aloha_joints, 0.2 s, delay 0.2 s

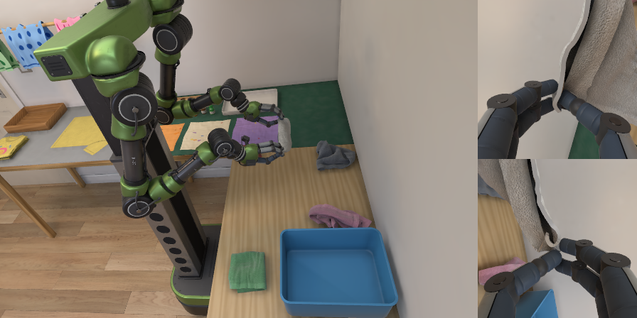R joints -24 -25 141 3 -80 12, 445 -68 291, 92 30 -27, 31 -8 95, 0, tips 0 -4 142, 12 10 147, -12 3 143. L joints -9 -30 143 7 -80 5, 445 147 290, 95 -17 -28, -30 -12 -95, 0, tips 0 9 145, 12 -8 147, -12 -7 147. Torso joints 718. Base. Camera 508 -933 1062, -18 73 -66, 98 9 -17
[-0.154, -0.517, 2.502, 0.128, -1.388, 0.090, 0.00, 0.000, 0.009, 0.145, 0.012, -0.008, 0.147, -0.012, -0.007, 0.147, -0.419, -0.444, 2.460, 0.050, -1.403, 0.210, 0.00, 0.000, -0.004, 0.142, 0.012, 0.010, 0.147, -0.012, 0.003, 0.143, 0.718, 0.000, 0.000, 0.000]

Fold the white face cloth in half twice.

[-0.125, -0.491, 2.474, 0.203, -1.428, 0.094, 0.00, 0.000, 0.007, 0.145, 0.012, -0.007, 0.146, -0.012, -0.006, 0.146, -0.410, -0.431, 2.471, 0.052, -1.427, 0.207, 0.00, 0.000, 0.004, 0.138, 0.012, -0.002, 0.141, -0.012, -0.001, 0.142, 0.718, 0.000, 0.000, 0.000]
